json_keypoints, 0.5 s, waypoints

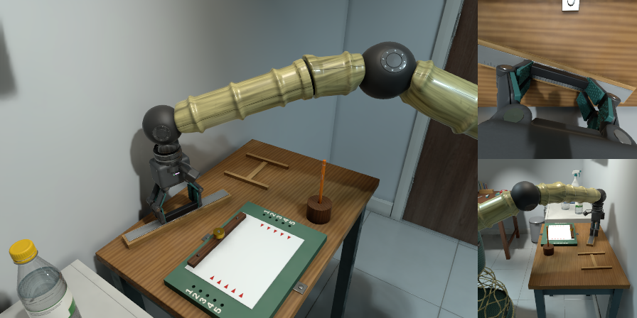R 877 235 810, -1 0 -100, 23 97 0, 89. Base. Camera 308 639 1375, 56 -63 -53, -76 -64 -4
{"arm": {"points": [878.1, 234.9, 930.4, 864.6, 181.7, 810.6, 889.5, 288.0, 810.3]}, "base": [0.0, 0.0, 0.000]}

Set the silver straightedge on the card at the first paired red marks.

{"arm": {"points": [878.5, 234.2, 942.9, 866.6, 186.4, 822.7, 888.3, 283.4, 823.1]}, "base": [-0.4, 0.0, 0.000]}
